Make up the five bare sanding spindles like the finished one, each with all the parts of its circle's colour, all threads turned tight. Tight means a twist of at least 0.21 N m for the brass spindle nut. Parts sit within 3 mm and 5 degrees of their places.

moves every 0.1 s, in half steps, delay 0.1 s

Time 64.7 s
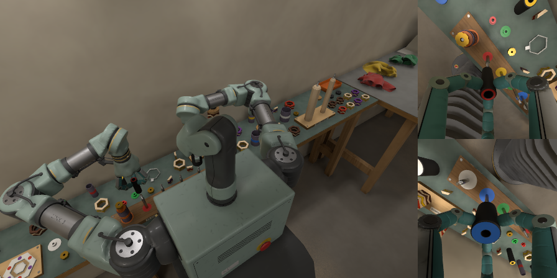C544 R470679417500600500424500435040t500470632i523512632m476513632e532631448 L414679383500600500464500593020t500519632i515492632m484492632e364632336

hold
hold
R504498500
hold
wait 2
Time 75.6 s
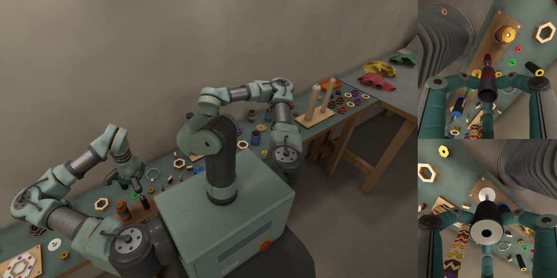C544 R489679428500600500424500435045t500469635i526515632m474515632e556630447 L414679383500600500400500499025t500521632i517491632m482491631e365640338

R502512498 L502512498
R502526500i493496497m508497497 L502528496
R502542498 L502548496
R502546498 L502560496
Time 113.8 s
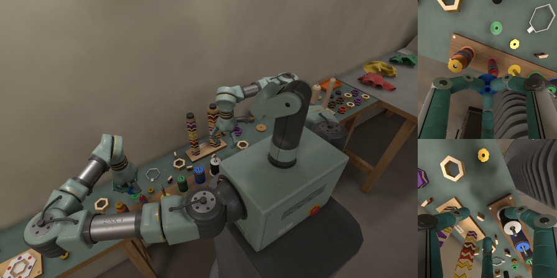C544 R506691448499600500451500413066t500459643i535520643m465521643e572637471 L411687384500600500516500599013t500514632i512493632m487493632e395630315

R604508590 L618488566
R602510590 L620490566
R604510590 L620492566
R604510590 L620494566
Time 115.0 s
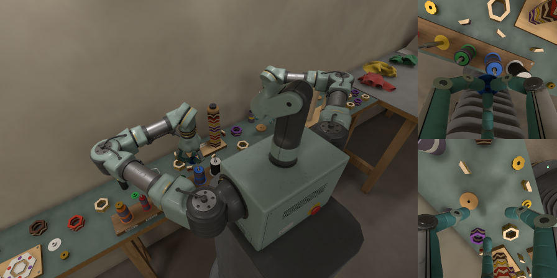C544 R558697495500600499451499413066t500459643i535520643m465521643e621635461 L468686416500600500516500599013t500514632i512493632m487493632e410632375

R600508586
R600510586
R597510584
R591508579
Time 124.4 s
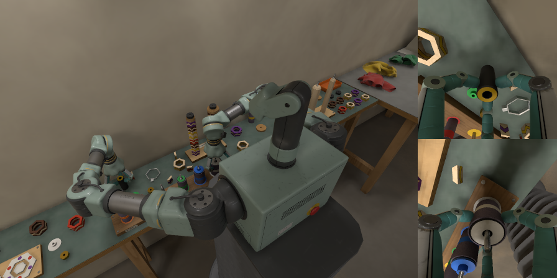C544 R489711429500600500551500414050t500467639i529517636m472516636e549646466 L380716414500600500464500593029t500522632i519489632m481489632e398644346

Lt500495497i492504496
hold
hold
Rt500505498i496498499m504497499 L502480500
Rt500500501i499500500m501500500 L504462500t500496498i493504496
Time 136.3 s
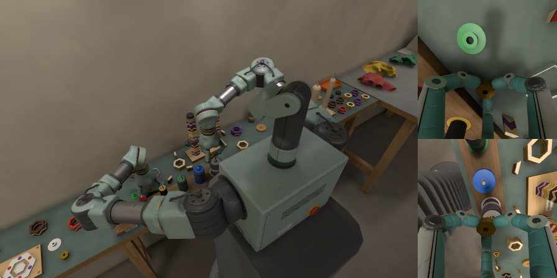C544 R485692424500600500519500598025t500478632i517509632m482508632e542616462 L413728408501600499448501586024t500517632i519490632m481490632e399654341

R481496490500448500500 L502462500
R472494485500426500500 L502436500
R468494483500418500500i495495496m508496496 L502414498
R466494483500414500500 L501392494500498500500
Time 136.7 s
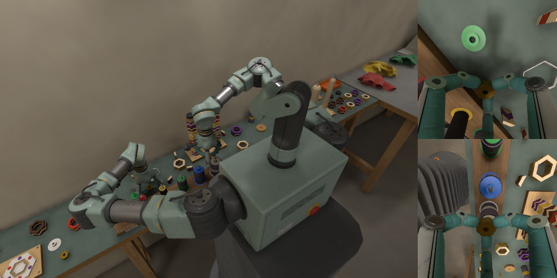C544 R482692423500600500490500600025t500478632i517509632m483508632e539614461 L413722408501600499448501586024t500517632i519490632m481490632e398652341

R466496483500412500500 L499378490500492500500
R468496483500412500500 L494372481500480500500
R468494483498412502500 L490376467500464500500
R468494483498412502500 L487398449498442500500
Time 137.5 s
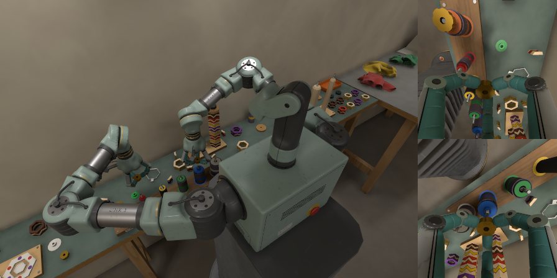C544 R470691418500600500414500550025t500478632i518508632m484509632e527610453 L409690396501600500413501550024t500517632i519490632m481490632e395636329

Ri493496496m506494496 L520494440500406500500
L522500445500412500500
L521502452500422500500
L515502468500446500500
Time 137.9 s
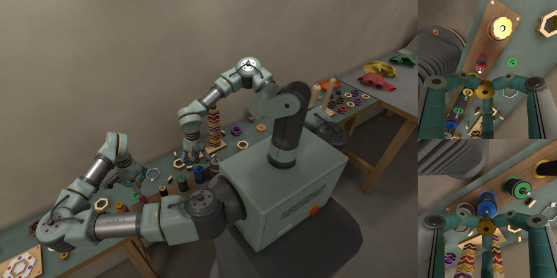C544 R470691418501600500413501549025t500478632i518508632m484509632e527610453 L412690386501600501400501499024t500517632i519490632m481490632e395638319

hold
hold
hold
L504496500498500498500
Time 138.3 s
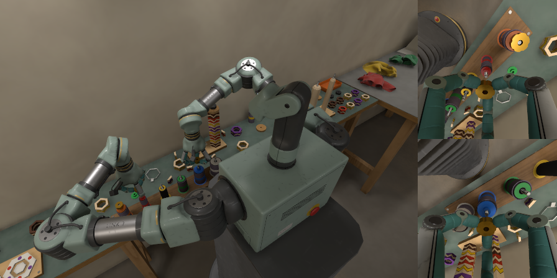C544 R470691418501600500413501549025t500478632i518508632m484509632e527610453 L413691383501600501402501481024t500517632i519490632m481490632e395639315

hold
hold
hold
R504510500i492497496m505494496 L502510498
R504522500 L502524498
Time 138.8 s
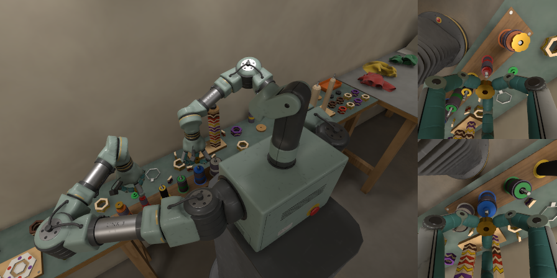C544 R470691418501600500413501549025t500478632i518508632m484509632e527610453 L413690383502600500402502481024t500517632i519490632m481490632e395639316

R504532500 L502532498
R502532500 L502532500
R502528500 L502528500502500502500
R502524500 L504524500
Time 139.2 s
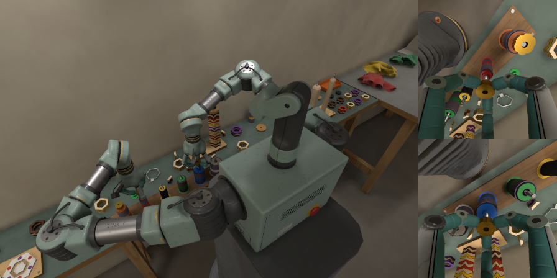C544 R470695418501600500413501549025t500478632i517509632m483508632e526613453 L413695383502600500402502481024t500517632i519490632m481490632e395641315

R504516498 L504514498
hold
hold
hold
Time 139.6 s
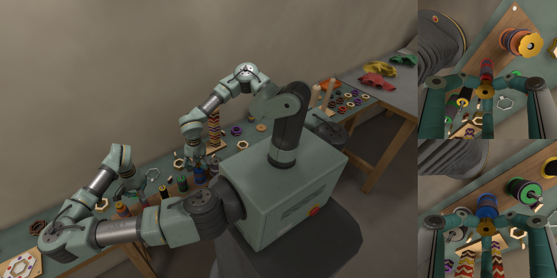C544 R470699418501600500413501549025t500478632i517509632m483508632e526615453 L413699383501600501402501481024t500517632i519490632m481490632e396643314

R504502498 L502500500
R504506496500508502500 L502504500
R506506495500546500500
R504502498500590500500 L504502500t500497498i493502496m507502496
R506500497500624500500i494495496m508495496 Lt500499500i497501499m503501499
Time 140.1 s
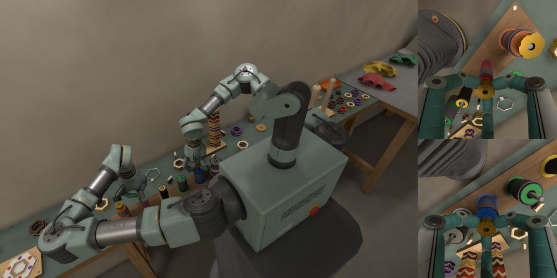C544 R470700418500600500416500555025t500478631i517509632m482509632e526616453 L413700383501600501402501481024t500517632i519490632m481490632e396643314

R504498498500640500500e503534508 Lt500501500i501500500m499500500
R504498496500644500500 Lt500502500i502499500m498499500
R504498496500644500500 Lt500503500i503498500m497498500
R504498496500644500500 L508496499498500502500t500504500i503498500m497498500
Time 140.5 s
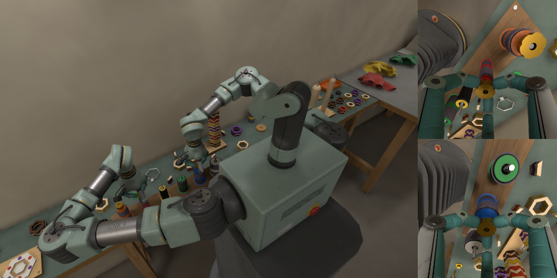C544 R470700418500600500476500597024t500479631i517509632m483509632e527621455 L413700383501600501402501481027t500518632i520490632m479489632e396643314

R502498496500644500500 L510498501t500501500i496501500m504501500
R502498496500644500500 L510498501
R502498498500644500500e502540504 Lt500500501
R502498498500644500500 Li496502500m504502500e498496502
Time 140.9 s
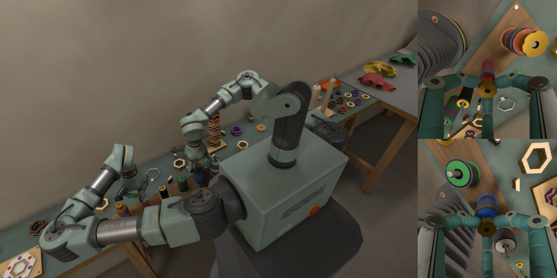C544 R471700418500600500556500583024t500479631i517509632m483510632e527625456 L414700383500600500402500481028t500522632i519489632m480489632e396643315

R502498498500644500500 L504500500500502500500t500498499i498501499m502501499
R502496498500644500500e500542500 Lt500495497i495503497m505503497
R500498498500644500500 L504500498500510500500t500492495i492505494m509505494
R500498500500644500500 L504498498500550500500
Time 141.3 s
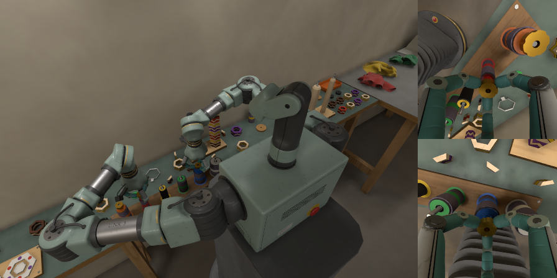C544 R471700417500600500599500514024t500479631i518509632m483510633e528632457 L414700383500600500402500482026t500522633i517490633m481490633e395643316

R500498500502644500500 L504496500500598500500
R502498500502644500500 L504496500500634500500i494504496
R502496500502644500500t500505498i492496495m507493495e499550494 L504496500500648500500
R502496500500644500500 L504496500502652500500
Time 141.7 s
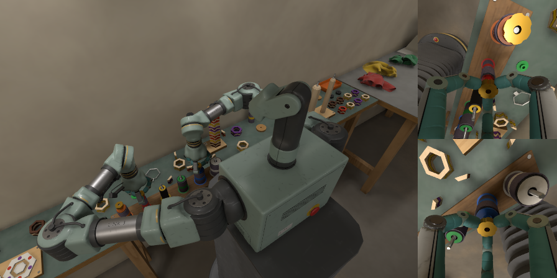C544 R471701417500600500577500436024t500479631i518509632m484510632e529639457 L414701383500600500403500525025t500521632i517491632m482490632e395641316

R502498502500646500500 L504496500502654500500
R502498502500644500500 L504496500502654500500
R502498500500644500500 L504496500500654500500
R504496500500644500500e499530492 L504496500500654500500m506505496
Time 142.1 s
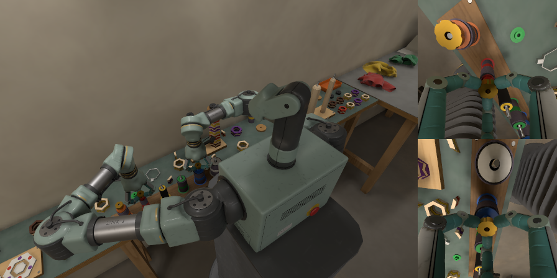C544 R470701417500600500503500400024t500479632i518509632m483509632e529647456 L414701383501600500459500591025t500521632i517491632m483490632e395638316

R504496500500644500500e497514494 L506496499500654500500
R504498500500642498500 L506494499500654500500
R504498500500634498500 L506494499500654500500
R504496500500596500500 L506496499500654500500
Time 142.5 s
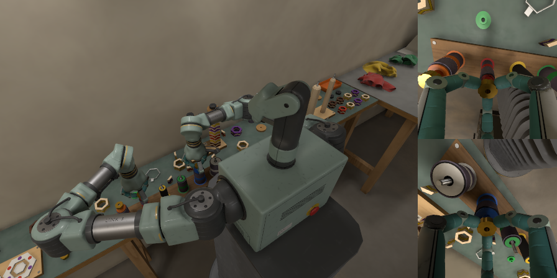C544 R470701417500600500428500431024t500479632i518509632m483509632e529651455 L414701383501600500545500589025t500521632i517490632m482490632e395635316

R506496499500552500500 L506496497502654500500
L506494497502654500500
R504496500500504500500 L506494497500654500500
L506494497500654500500
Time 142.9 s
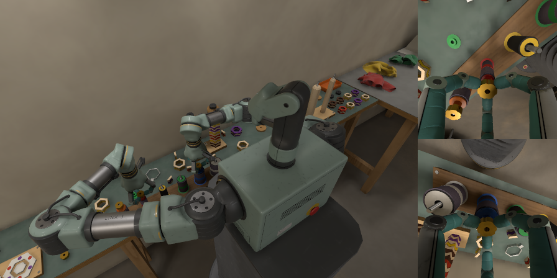C544 R470701417500600500406500467024t500479632i518509632m483509632e529655454 L414701384500600500598500521025t500520632i517490632m482490632e395633316

Re496498498 L506496497500654500500e499478508
L506496497500654500500
L506494497500646500500i493506496m507506496
L504494498500604500500
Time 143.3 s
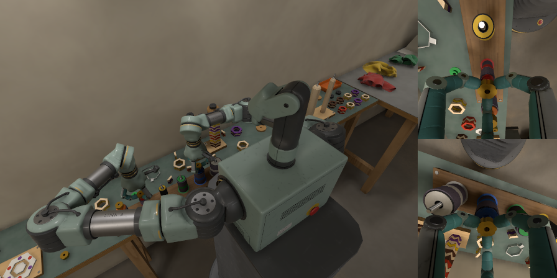C544 R470701417500600500405500467024t500479632i518509632m483509632e529655454 L414701384500600500577500436025t500520632i517490632m482490632e395629317

L504494498500556500500
hold
hold
hold
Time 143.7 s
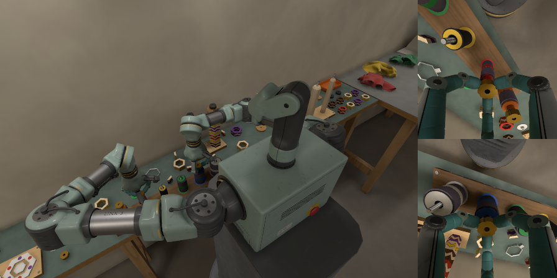C544 R470701417500600500405500467024t500479632i518509632m483509632e529654454 L414701384500600500541500409025t500520632i517490632m482490632e395628317

R506498497t500504498i493497497m505496497 L504496498t500496498i495505497m506504497
R506500497500492500500t500501499i498499499m502498499 L504498498500492500500t500499499i498502499m502502499
R506500497500450500500t500499500i501500500m499500500 L504498498500450500500t500501500i501500500m499500500
R504500500500402500500t500498500i502501500m499501500 L504498498500402500500t500502500i502499500m498499500
R504498500500364500500t500497500i503501500m498501500 L504498498498364500500t500503500i503498500m497499500
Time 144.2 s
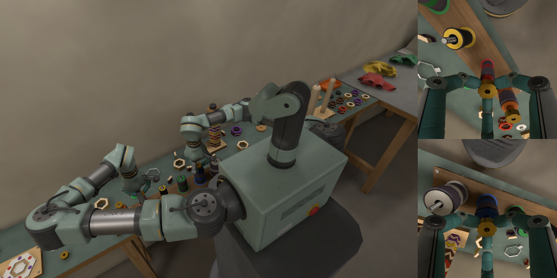C544 R470701417500600500408500461026t500478632i518510632m482510633e529654454 L414701384500600500547500412027t500521632i518490632m481489633e395628317

R502498500500350500500t500496500i504502500m498502500 L504498500500350500500t500505500i503497500m497498500
R502496500498348502500i504502500m495503499 L502496500500348500500i504497500m497498500
R502498500498348502500i503502500m496503499 L502496500500348502500t500503500
R504498500498348500500t500499501m498502500 L502496498500348500500
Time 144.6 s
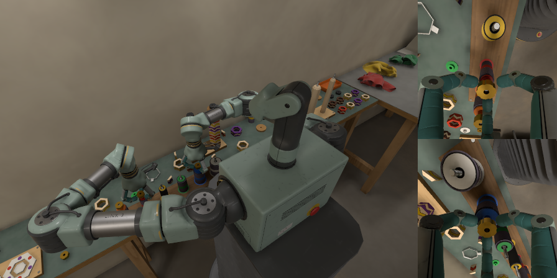C544 R470701417500600500466501406034t500474632i522512632m479512633e529646456 L414701383500600500597500474035t500526632i522487632m478487633e395631317

R504498498500348500500 L504498500500346500500
R502496498500348500500i500501500 L502498500500346500500e500512500
R502496498500346502500e496462500 L502498500500346502500e500506504
R502496500498346502500 L502496500500346502500
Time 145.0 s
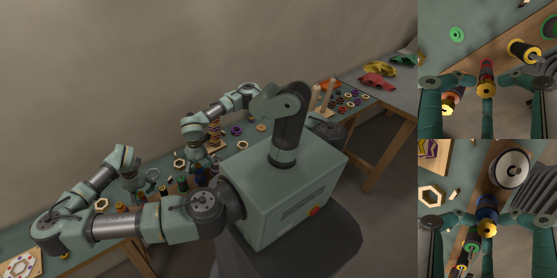C544 R470701417500600500552500414038t500473633i524513632m477514633e528637457 L414701383501600500581499559039t500527632i524486633m477487633e395634316

R504498500498346502500 L504496500500348500500
R504498500500348500500 L504496500500348500500
R502496500500348500500 L502496498500348500500
R502496500500348500500 L502498498500346500500
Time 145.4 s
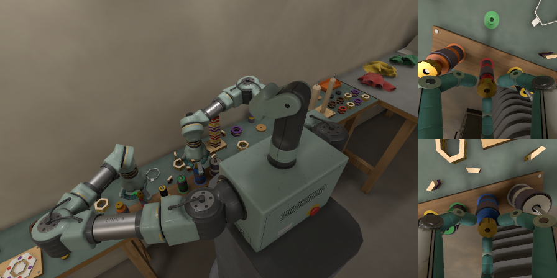C544 R471701417500600500599500487038t500473633i523513632m477514633e528630456 L414701384500600500505500600039t500527632i524486633m477486633e395636316

R502496500500346500500 L504498498500346500500
R504498500500346502500 L504498500500346500500
R504498500498346502500 L504496500498348500500
R504498500498348500500 L504496500498348500500
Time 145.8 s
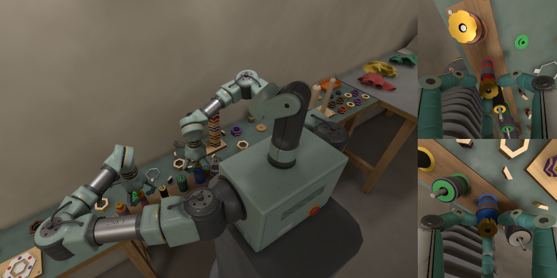C544 R470701417500600500572500569038t500473633i523513632m477514633e527623455 L414701383500600501425500566039t500527632i524486633m477486633e395639315

R502498498500348500500e493482493 L504496500500346500500
R502496500500348500500 L502498500500346502500
R502496498500346500500 L502498500500346500500
R504498500500346500500 L502498500500348500500
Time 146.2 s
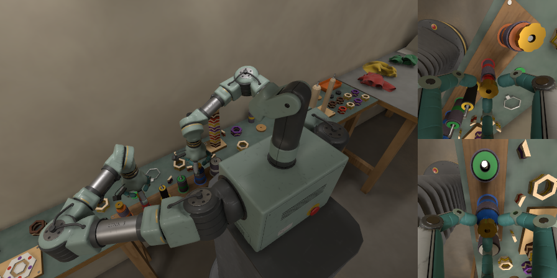C544 R470701417500600500491500600038t500473633i523513632m477514633e526619454 L414701383500600500402500482039t500527632i524486633m477486633e396643315

R504498500500346500500 L504496500500348500500
R504498500498348500500 L504496500500348500500
R502496500498356500500t500505500i497498500m504498500 L504496500500354500500t500495500i497502500m504502500
R502498500498398500500i496498500m504497500 L502498500500396500500t500494500i496503500
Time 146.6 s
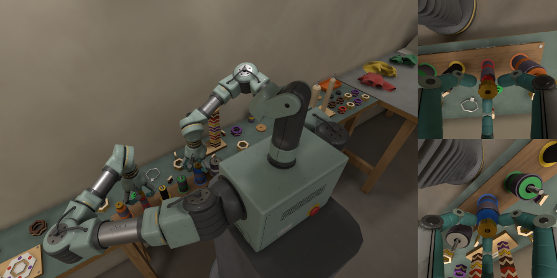C544 R470701417500600500417500555038t500473633i523513632m477514633e525614452 L414701383500600500452500412039t500527632i524486633m477486633e396647316

R502498498500444500500t500505500i496498500m504497500 Li496503500m504503500
Rt500503500i496498500m504497500 Lt500497500i496503500m504503500
Rt500503500i496498500m505498500 Lt500498500i496502500m501500500
Rt500498500i496498501m501500500 Lt500503500i496502500
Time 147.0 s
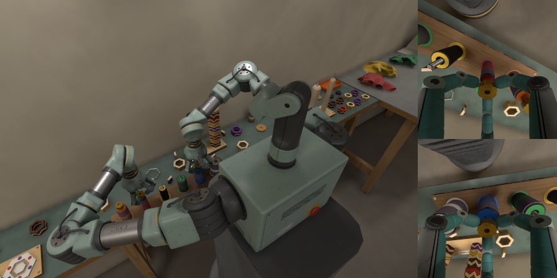C544 R470701417501600500401501513028t500478633i519511632m481511633e524613451 L414701383500600500496500400028t500521632i520489633m480489633e397650316

R504498500500510502500t500499499i500499500m501500499 L504496500500510500500t500498498i495502497m506503496
R504498500500552502500t500508495i490494493m512493492 L504496500500550500500t500490494i485508489m517510489
R504498500500600500500t500516490i480489484m522488483 L504496498500598500500t500484490i479512482m523513482
R504496500500634500500t500515491i480489484m521488483 L504496498500634500500t500486492i481511485m521511484
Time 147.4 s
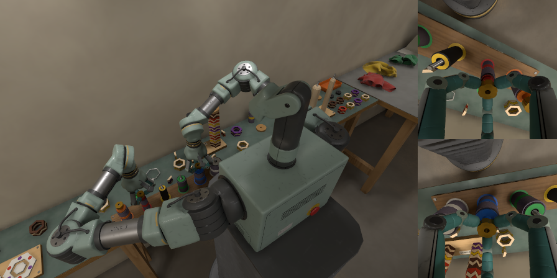C544 R470701417500600500402500520025t500479632i517509632m482510633e525613452 L414701384500600500488500401025t500520631i517490632m482490632e396649316

R504496498500648500500i481490485m519488484 L504496498500648500500t500487492i482510486m520511485
R504496498500652500500t500516490i479489483m521486482 L504494498500652500500t500485491i480512484m522512483
R504494498500654500500t500518488i476488480m523485479 L504494498500652500500t500483489i478513481m524513480
R504494498500654500500t500519487i474487477m525484476e505532510 L504494500500654500500t500481487i476514478m527514477
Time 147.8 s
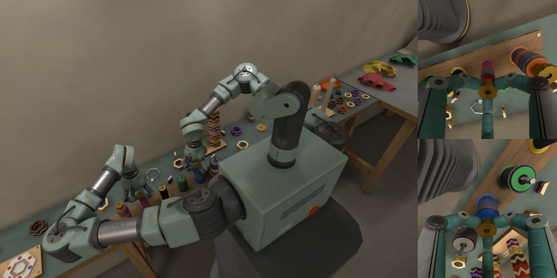C544 R470701417500600500447500585023t500480631i517509631m484510632e525616453 L414701383500600500420500440023t500520631i516491631m482490632e396646316

R504494498502654500500 L504494500502654500500m526514477
R504494498502652500500 L504494500502654500500
R504494498502652500500 L504494500502652500500i475513478
R502494498500652500500 L504494500500652500500
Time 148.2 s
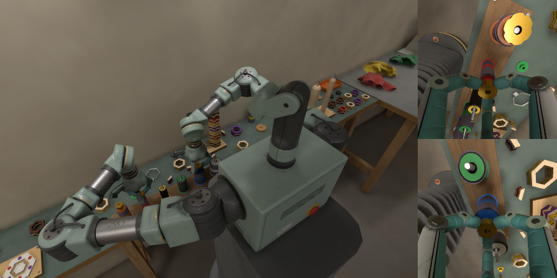C544 R470701417500600500533500594022t500481631i516509631m484510632e526621455 L414701383500600500403500525022t500519631i517492631m483490631e395642315

R502494498500654500500 L506494499500654500500e496474504
R502494498500654500500 L506494499500654500500
R502494498502654500500e502540504 L506494497500654500500
R502494498502654500500 L506494497500652500500
